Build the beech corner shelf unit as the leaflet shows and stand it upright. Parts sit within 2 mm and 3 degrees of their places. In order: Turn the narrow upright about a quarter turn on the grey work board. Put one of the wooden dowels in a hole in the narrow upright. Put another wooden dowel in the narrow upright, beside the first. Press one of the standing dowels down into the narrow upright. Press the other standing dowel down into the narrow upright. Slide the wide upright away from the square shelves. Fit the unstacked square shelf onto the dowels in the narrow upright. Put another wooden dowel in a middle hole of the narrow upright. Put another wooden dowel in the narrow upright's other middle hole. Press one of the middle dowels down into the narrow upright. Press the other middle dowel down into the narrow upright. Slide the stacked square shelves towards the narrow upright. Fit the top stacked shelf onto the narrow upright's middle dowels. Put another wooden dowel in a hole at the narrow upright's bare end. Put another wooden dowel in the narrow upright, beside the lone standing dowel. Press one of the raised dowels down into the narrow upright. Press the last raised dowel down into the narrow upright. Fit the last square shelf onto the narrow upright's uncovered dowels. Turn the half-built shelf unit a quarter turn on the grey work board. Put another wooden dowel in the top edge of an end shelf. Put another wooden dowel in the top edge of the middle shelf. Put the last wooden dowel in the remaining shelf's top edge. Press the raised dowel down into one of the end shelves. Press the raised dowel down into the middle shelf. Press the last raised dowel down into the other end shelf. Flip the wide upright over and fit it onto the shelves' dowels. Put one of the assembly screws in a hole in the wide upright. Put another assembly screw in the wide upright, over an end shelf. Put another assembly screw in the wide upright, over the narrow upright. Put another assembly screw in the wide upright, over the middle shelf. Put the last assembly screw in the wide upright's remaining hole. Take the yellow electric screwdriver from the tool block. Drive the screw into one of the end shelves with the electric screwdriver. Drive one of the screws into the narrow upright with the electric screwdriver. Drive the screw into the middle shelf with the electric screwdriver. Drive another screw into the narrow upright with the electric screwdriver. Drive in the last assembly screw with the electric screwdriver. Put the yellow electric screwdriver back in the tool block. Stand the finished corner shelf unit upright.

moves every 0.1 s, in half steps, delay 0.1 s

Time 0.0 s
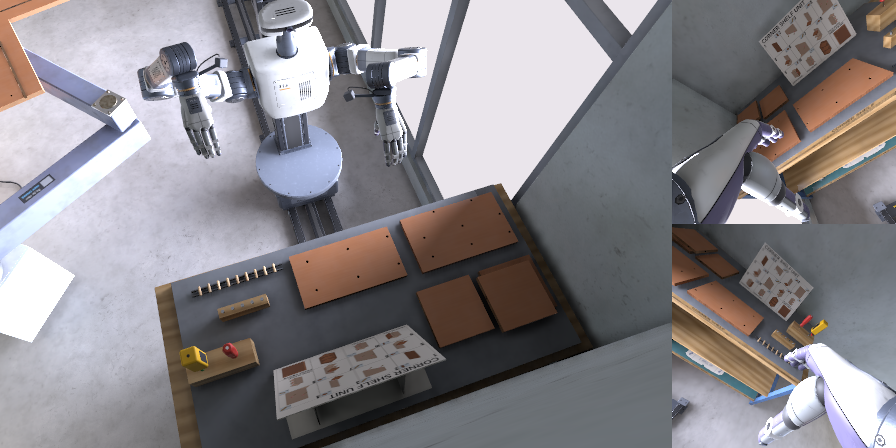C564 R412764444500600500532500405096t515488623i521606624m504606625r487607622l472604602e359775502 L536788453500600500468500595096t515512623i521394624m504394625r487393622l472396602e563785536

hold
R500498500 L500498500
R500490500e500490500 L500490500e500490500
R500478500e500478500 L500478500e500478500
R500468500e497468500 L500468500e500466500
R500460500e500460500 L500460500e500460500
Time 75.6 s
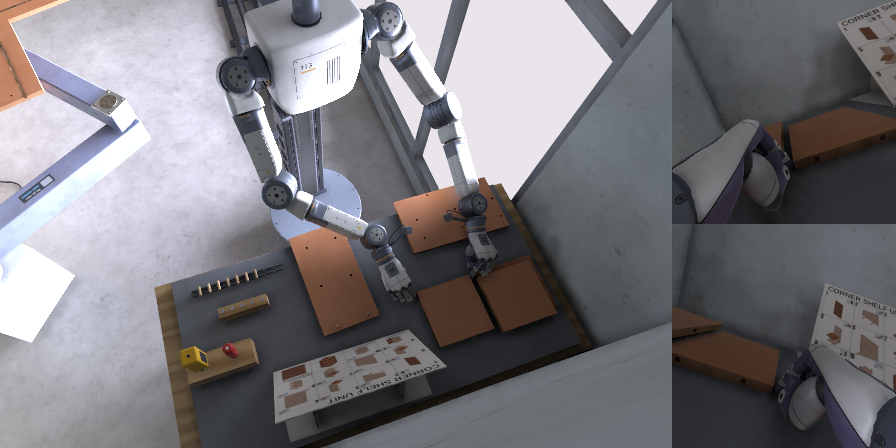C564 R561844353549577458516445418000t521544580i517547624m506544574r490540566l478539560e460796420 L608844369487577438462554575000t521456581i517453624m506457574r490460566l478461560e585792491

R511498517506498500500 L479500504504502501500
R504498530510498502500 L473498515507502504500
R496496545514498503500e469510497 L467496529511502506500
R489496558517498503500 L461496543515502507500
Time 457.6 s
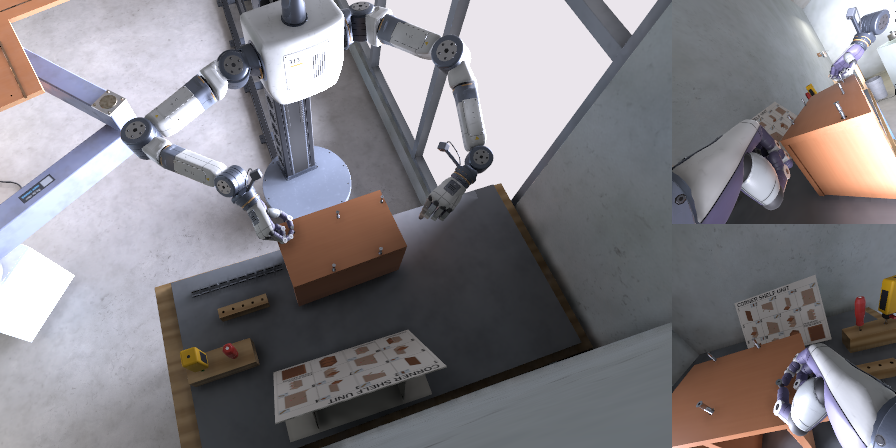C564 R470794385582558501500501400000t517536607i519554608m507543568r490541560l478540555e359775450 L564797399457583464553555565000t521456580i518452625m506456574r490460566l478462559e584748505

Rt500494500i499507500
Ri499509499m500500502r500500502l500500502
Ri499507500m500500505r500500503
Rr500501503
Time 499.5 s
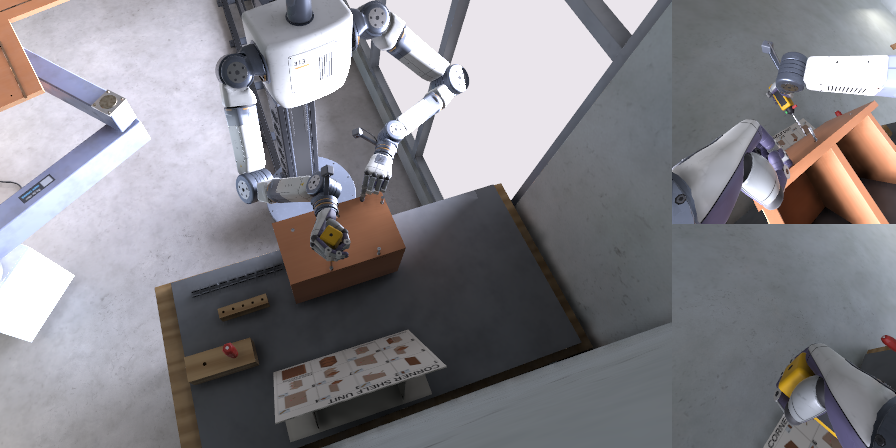C564 R506746348568491427427482434000t524550601i520549618m506530586r492526586l477538600e437809429 L520796413470561427514579560000t521456580i517452624m506456574r490460566l477462559e596794523

hold
R499516493
R499516493
Li501508497
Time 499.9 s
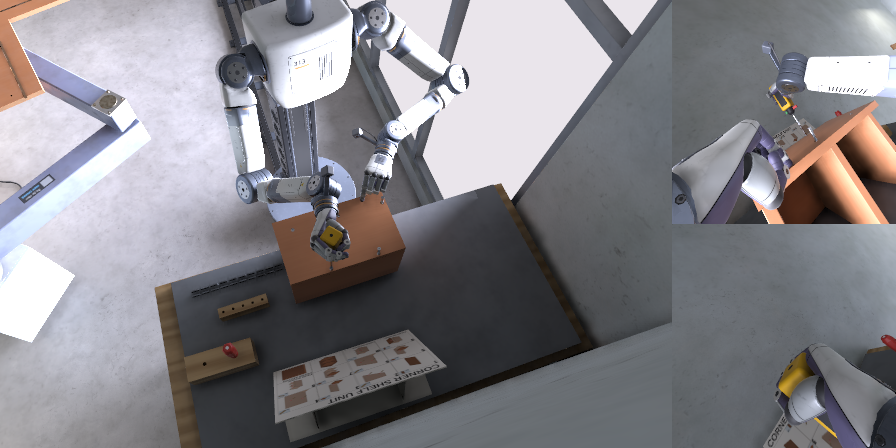C564 R506746348568491427427482434000t524550601i520549618m506530586r492526586l477538600e437809430 L520796413470561427514579560000t521456580i517452624m506456574r490460566l478462559e595794523

R499516493
hold
Li501510496
R499516493 Li501509496
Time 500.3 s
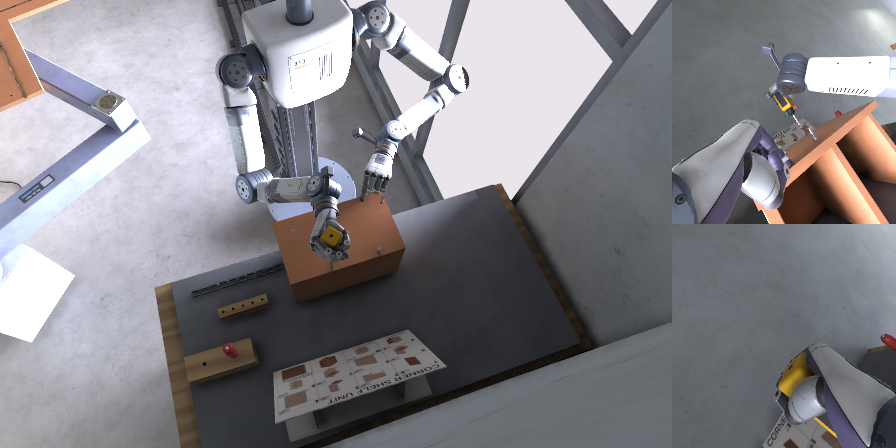C564 R506747348568491427427482434000t524550601i520549618m506530586r492526586l477538600e437809430 L521796413470561427514579560000t521456580i517452625m506456574r490460566l478462559e596794523

hold
hold
R499514493
Li501508497
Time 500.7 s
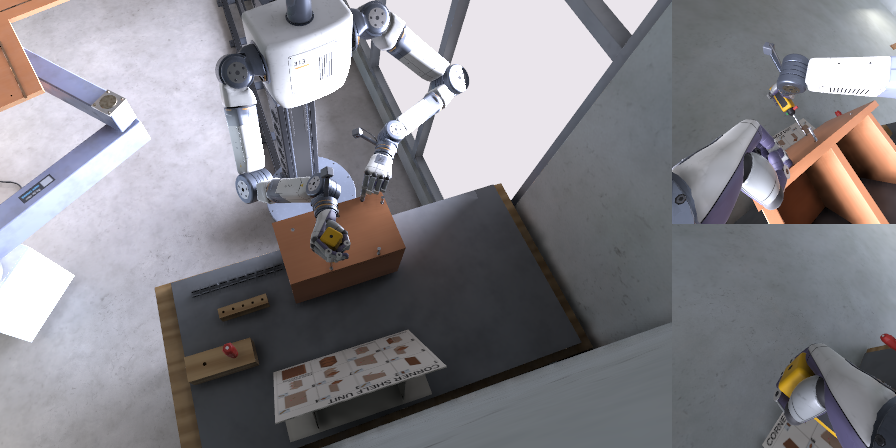C564 R506747347568492427427482434000t524550601i520549618m506530586r492526586l477538600e437809430 L521796413470561427514579560000t521456580i517452624m506456574r490460566l477462559e596794523

R497514494
hold
R499514493 Li501510496
R499514493
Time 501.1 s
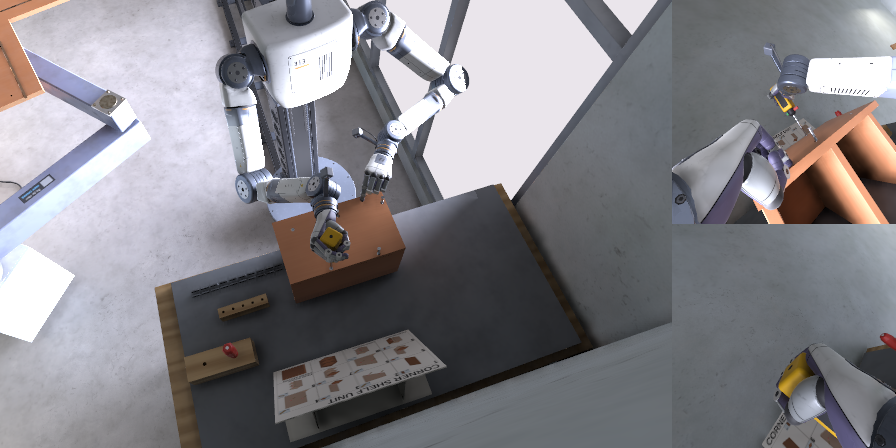C564 R506748347568491428427482434000t524550601i520549618m506530585r492526586l477538600e437809430 L521796413470561427514579560000t521456580i517452625m506456574r490460566l477462559e596794523

Li501509496
hold
R499514493
Li502510496
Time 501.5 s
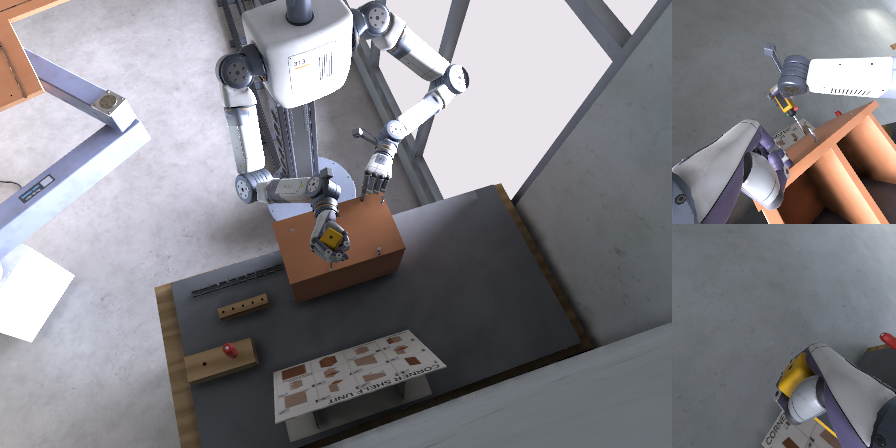C564 R506748347569492428428483433000t524550601i520549618m506530585r492526586l477538600e436810430 L521796413470561427514579560000t521456580i517452624m506456574r490460566l477462559e596794523

Li502511496
R499514493
Li501509496
Li501508497
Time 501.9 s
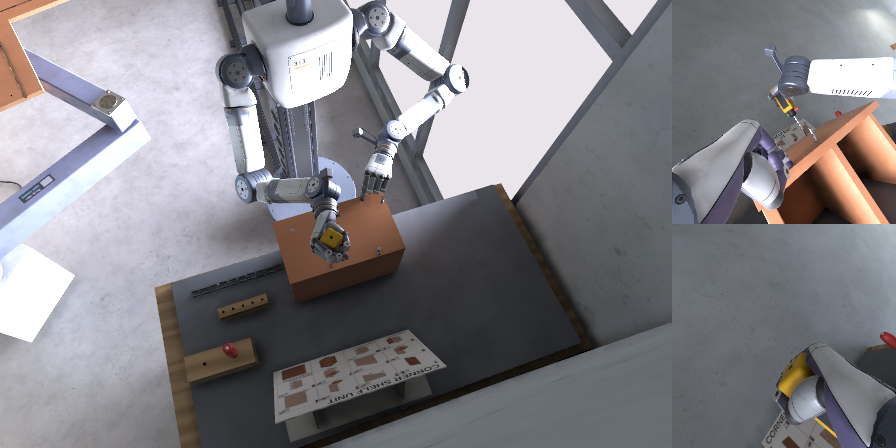C564 R506749347569492428428482433000t524550601i520549618m506530585r492526586l477538600e436810430 L521796413470561427514579560000t521456580i517453624m506456574r490460566l477462559e596794523

R499514493
hold
R499516493
Li501508497
hold
R499518493
hold
R499520493
R499520490
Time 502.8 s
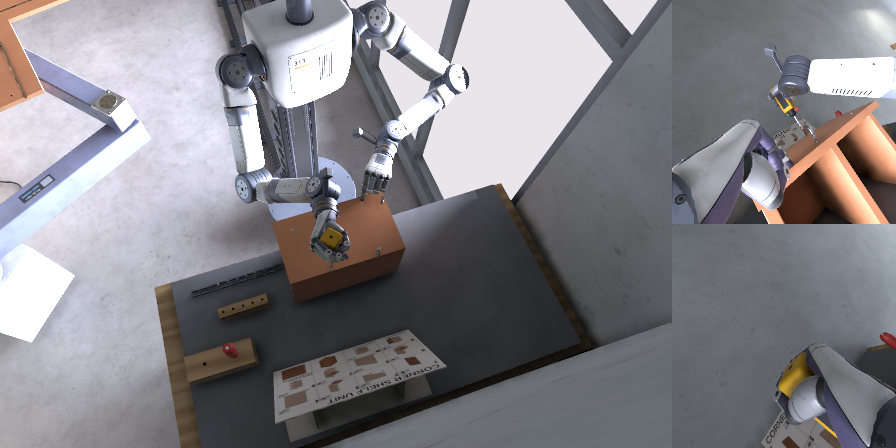C564 R506749348569492428428482433000t524550601i519549618m506530585r492526586l478538600e436810431 L521796413470561427514579560000t521456580i517453624m506456574r490460566l478462559e596794523

R499522490 Li501507497
hold
hold
Li500506498
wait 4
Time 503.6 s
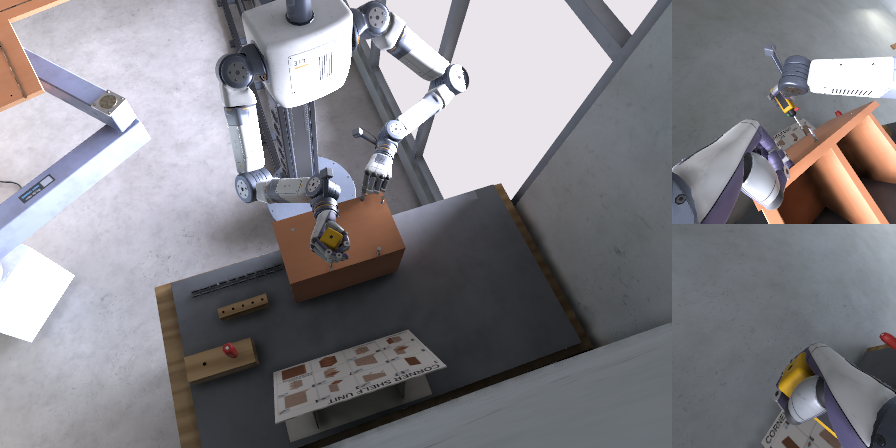C564 R506749348569492428428482433000t524550601i519549618m506530585r492526586l478538600e436810431 L521796413470561427514579560000t521456580i517452625m506456574r490460566l477462559e596794523

hold
R500516494501506499500
R501512496500500500500
R503506497500496500500
